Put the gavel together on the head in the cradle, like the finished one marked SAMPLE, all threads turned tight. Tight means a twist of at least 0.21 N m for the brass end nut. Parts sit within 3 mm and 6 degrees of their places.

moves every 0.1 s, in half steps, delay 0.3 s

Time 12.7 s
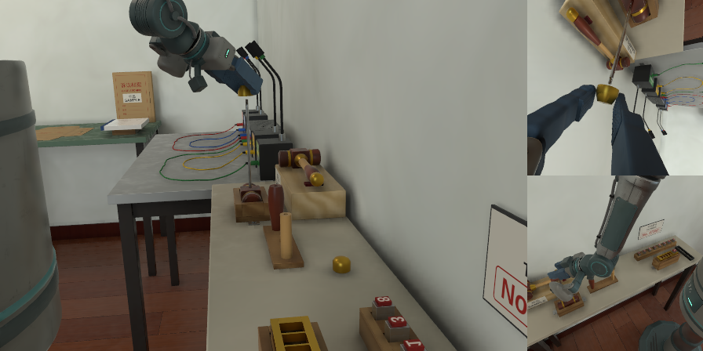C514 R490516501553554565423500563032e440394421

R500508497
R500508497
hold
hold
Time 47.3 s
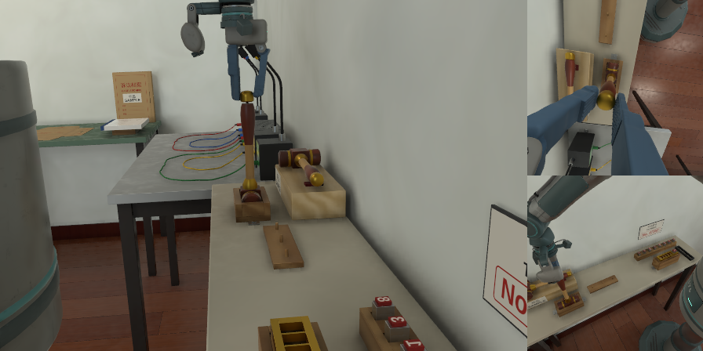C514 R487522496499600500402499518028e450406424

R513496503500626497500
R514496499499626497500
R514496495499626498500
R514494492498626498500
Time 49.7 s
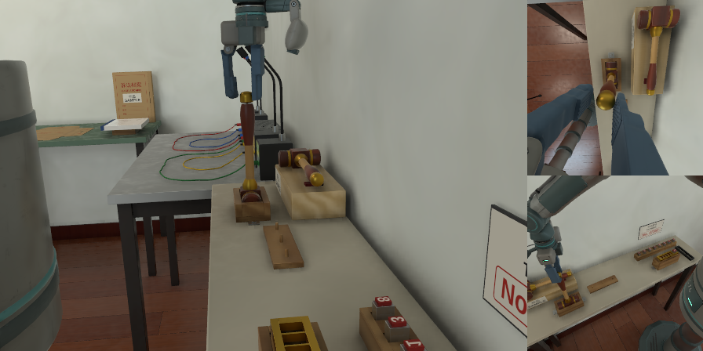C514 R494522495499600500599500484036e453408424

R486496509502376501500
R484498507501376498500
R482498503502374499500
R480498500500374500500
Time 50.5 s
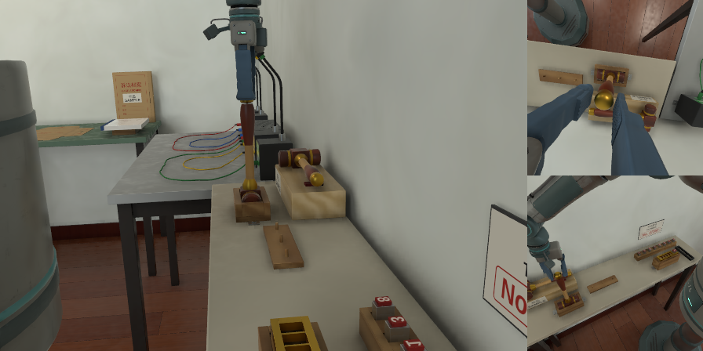C514 R491523500500600500496500600036e451410426

R489496483500376500500
R493498480500376500500
R497498479500374500500
R502498479500374500500
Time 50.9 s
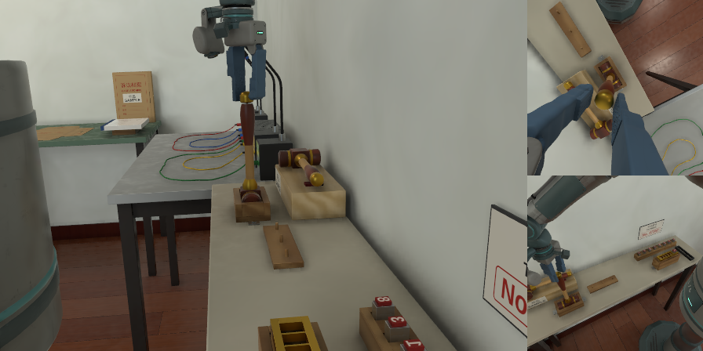C514 R487522498500600501420499560036e450407425

R504498480500374500500
R506498483500376500500
R510496485500376500500
R513496487500374500500
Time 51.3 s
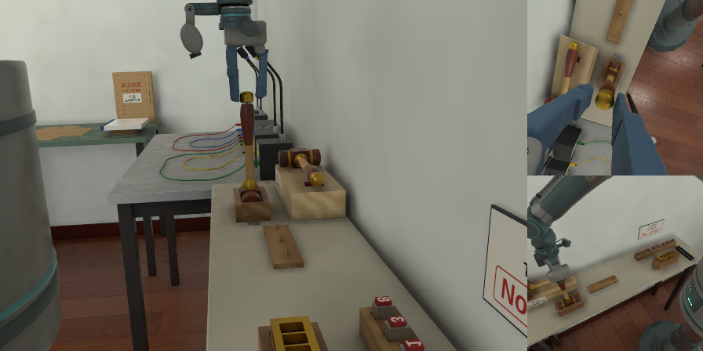C514 R487522495500600500403500474036e449404424

R516496491500374500500
R517498494500374500500
R518498498500376500500
R516498504502376500500
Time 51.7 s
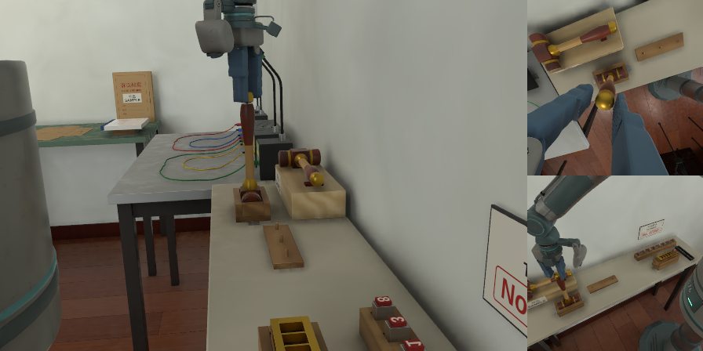C514 R489522492500600500459500409036e450403422

R512498509502382500500
R504498506500424500500
R500496503501470498500
R497496497
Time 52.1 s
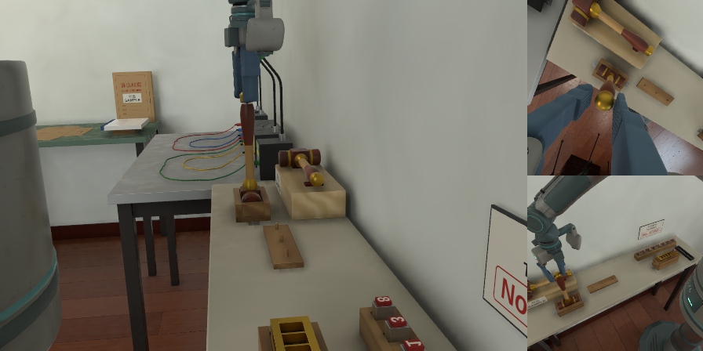C514 R493522492499600500546501411036e453405422

hold
hold
R500498500500500500485
hold
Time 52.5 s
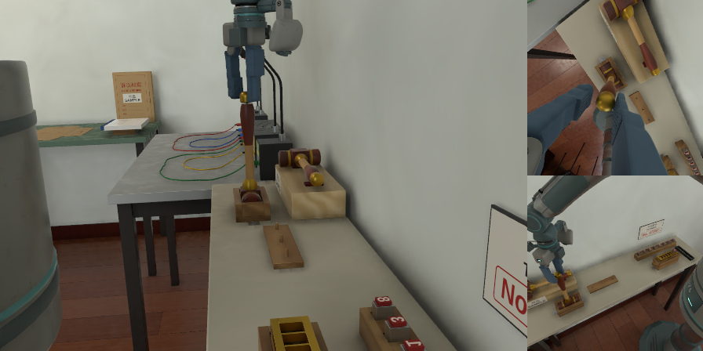C514 R493522493500600501573501432036e453406423

hold
hold
R497496497500508500500
R493496493500550500492
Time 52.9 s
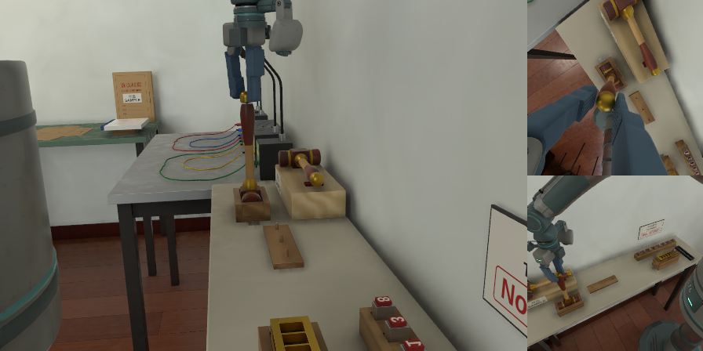C514 R494523493500600501573501432028e453406423

R487496490499596499500
R483496492498620499500
R482496495498626499500
R484496498500626500500
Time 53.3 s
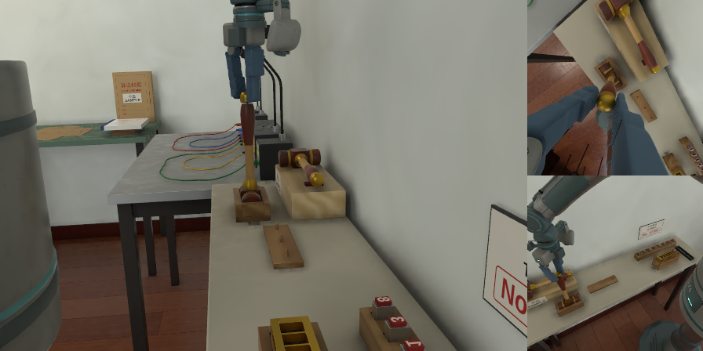C514 R493523493500600500563500423028e453406423

R486496502500626500500
R487496505500626500500
R488496508500626500500
R489496508500624500500
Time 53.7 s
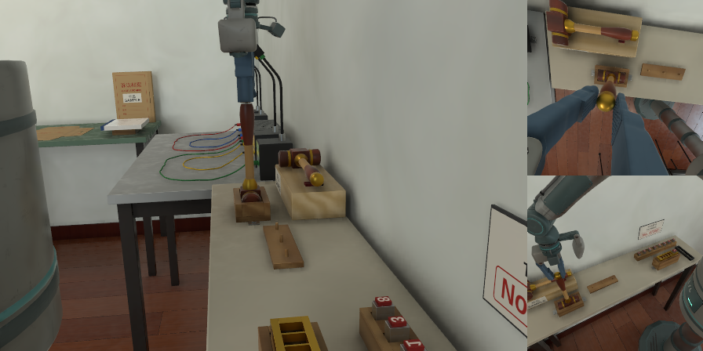C514 R490523492501600500481500402027e451404423

R493496512500624500500
R495496513500626500500
R499496512500626498500
R504496510502626498500
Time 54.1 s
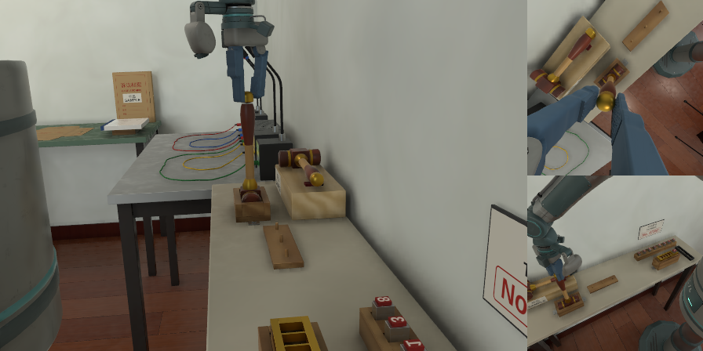C514 R488523494500600500411500454027e450405424

R506496511502626498500
R510496508500626500500
R512496506499624498500
R513496503500624497500
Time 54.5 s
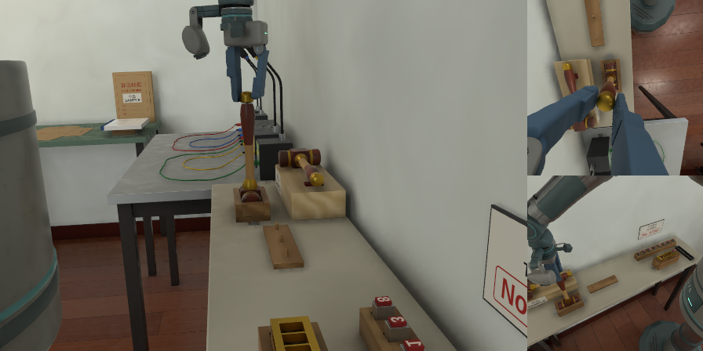C514 R487523497500600500409500540028e450407425

R513496500499626497500
R514496495499626498500
R514496492500626498500
R512496489500624498500
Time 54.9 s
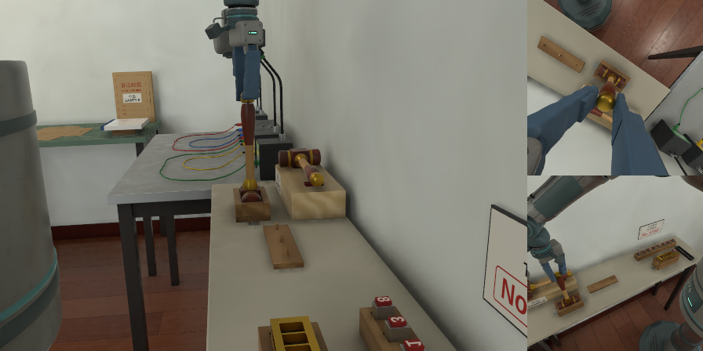C514 R490523499499600500474500597028e451409426

R510496489499626498500
R509496486499626498500
R506496484498626499500
R502496483498624499500
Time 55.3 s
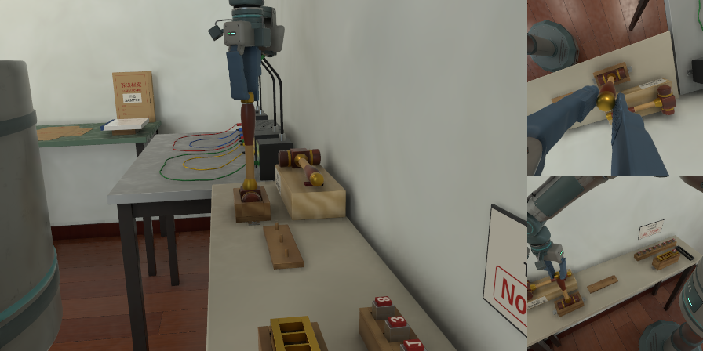C514 R493523498500600500560500580027e452410425

R498496483498616500500
R496496488500576500500
hold
hold
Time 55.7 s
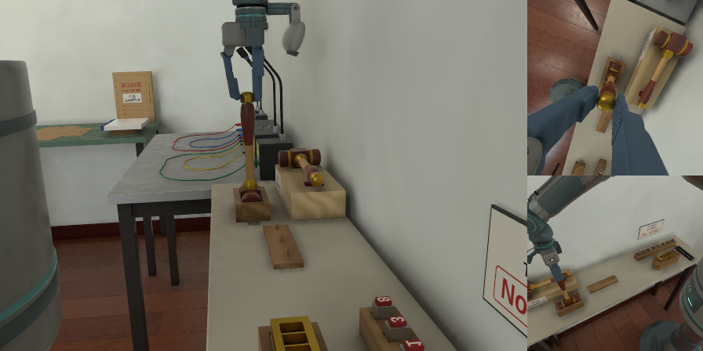C514 R494523496500600500600500503027e453409424

R499496498500500500500
hold
R499496496500500500510
R499496496500500500508
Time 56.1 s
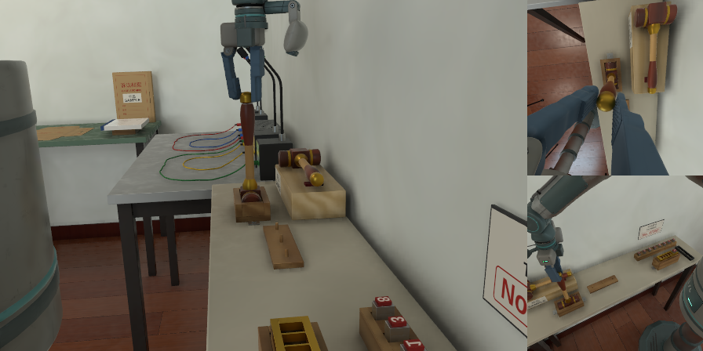C514 R494523495500600500596500470027e453408424

hold
hold
R498498501499492498500
R501498504499450498500
